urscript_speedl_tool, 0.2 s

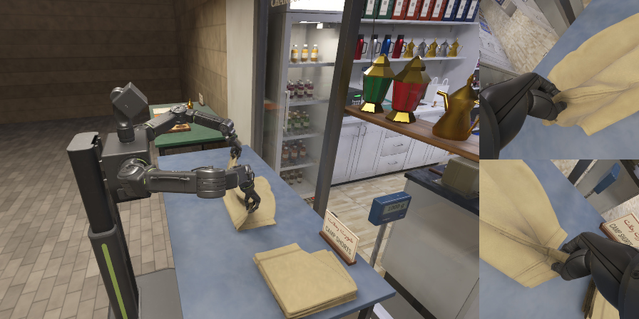R 41 720 976, -32 94 -11, 90 34 27, 0, tips 14 38 102, 18 50 106, 0 48 105, -11 41 102, -24 42 92. L -36 648 1369, -31 95 -8, -92 -32 -22, 0, tips 16 -40 101, 19 -52 106, 4 -47 104, -11 -42 102, -23 -44 92. Base. Camera 835, 0 43 90, 100 0 0

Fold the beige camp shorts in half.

speedl(in_tool([-0.002, 0.100, 0.030, 0.39, 0.00, 0.00]), a=5) # right
rq_move(255) # right
set_thumb([0.000, 0.000, 0.000]) # right
set_index([0.000, 0.000, 0.000]) # right
set_middle([0.000, 0.000, 0.000]) # right
set_ring([0.000, 0.000, 0.000]) # right
set_little([0.000, 0.000, 0.000]) # right
speedl(in_tool([-0.002, -0.169, 0.061, -0.08, 0.00, 0.00]), a=5) # left
rq_move(255) # left
set_thumb([0.000, 0.000, 0.000]) # left
set_index([0.000, 0.000, 0.000]) # left
set_middle([0.000, 0.000, 0.000]) # left
set_ring([0.000, 0.000, 0.000]) # left
set_little([0.000, 0.000, 0.000]) # left
set_base([0.000, 0.000, 0.00])
